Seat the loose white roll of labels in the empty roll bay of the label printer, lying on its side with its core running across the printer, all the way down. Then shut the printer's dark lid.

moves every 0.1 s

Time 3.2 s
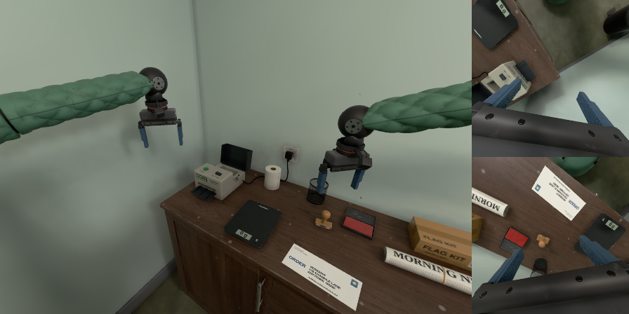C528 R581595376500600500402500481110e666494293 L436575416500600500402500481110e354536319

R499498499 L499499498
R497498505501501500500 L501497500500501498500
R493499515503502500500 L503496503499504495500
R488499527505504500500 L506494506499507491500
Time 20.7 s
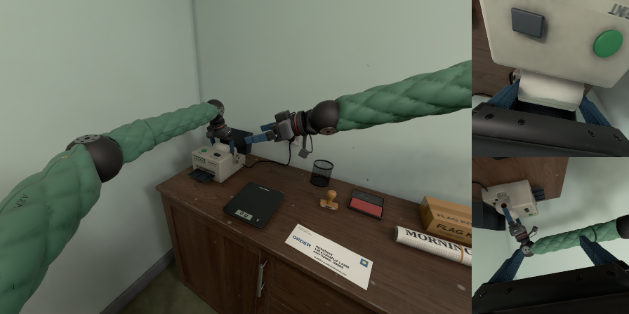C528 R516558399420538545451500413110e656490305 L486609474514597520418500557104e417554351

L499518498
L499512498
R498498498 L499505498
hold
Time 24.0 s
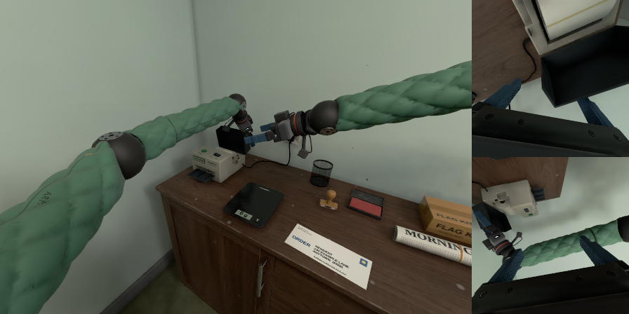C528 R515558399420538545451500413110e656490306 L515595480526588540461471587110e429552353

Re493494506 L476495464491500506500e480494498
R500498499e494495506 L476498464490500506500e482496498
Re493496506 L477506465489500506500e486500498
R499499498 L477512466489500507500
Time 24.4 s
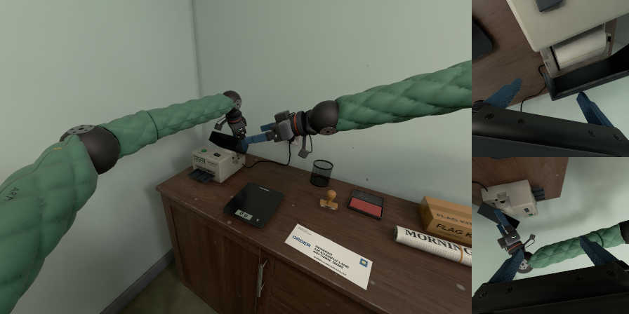C528 R516558400420538545451500413110e656490306 L505595465518594528463480591110e415548350

L481515471490500506500
L484517477491500505500
L489515484494500504500
L493511489496500503500
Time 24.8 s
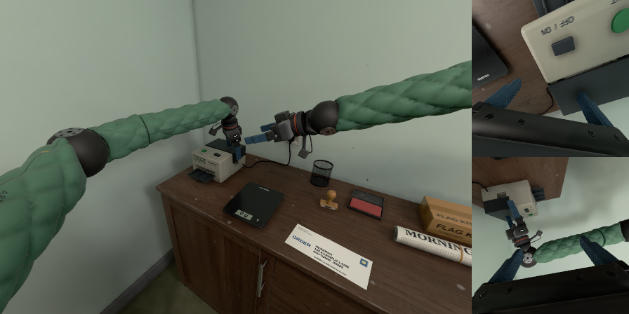C528 R516558400420538545451500413110e656490306 L499603456511598517464488593110e410550349

L496505493497500502500
hold
hold
hold
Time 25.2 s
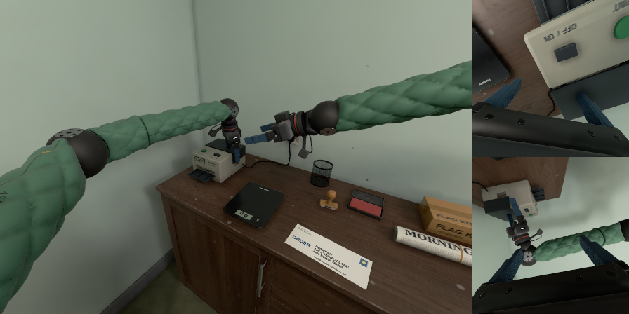C528 R516558400420538545451500413110e656491306 L498604454509598515465489593110e410550350

L498489498
L497475496
L494460491e502484499
L489453483e493477496
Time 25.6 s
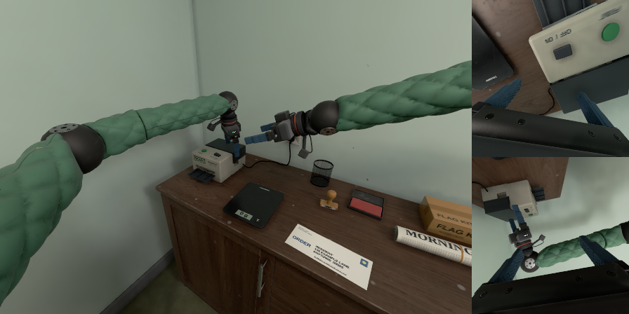C528 R516558399420538545451500413110e656490305 L497595452509599514464490593110e408545348

Re492495506 L483454474
R498498498e492496507 L479461470
Re492496507 L481471473
Re493496507 L486480479
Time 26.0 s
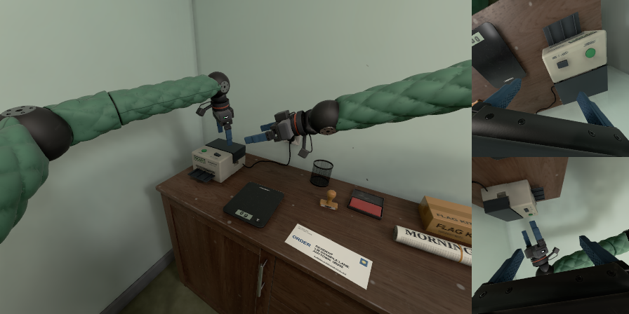C528 R516558400420538545451500413110e656490306 L489578442509599515464489593110e395536344

Re493496507 L493489488
R500499499e493496506
Re493497506
hold
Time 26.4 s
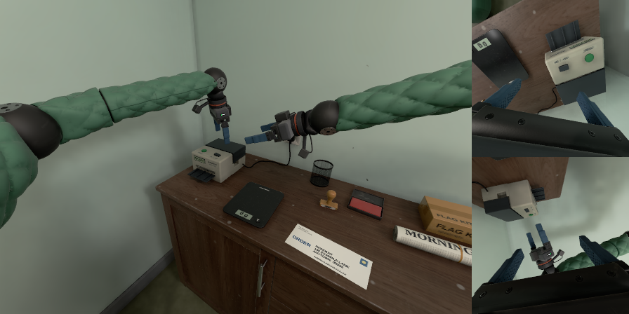C528 R516558400420538545451500413110e656490306 L488576439509599514464490593110e393534342

hold
L498498498
R499499498
hold
